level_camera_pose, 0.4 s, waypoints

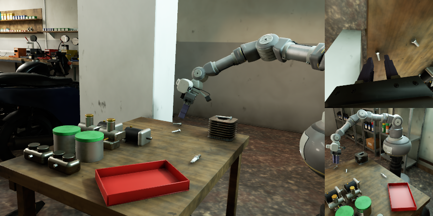R 112 304 1324, -36 93 -8, -18 -15 -97, 31. Camera 356, 1 20 98, 100 -4 0
R528576581464593492482485403031

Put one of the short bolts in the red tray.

R525584581464593493481485403031
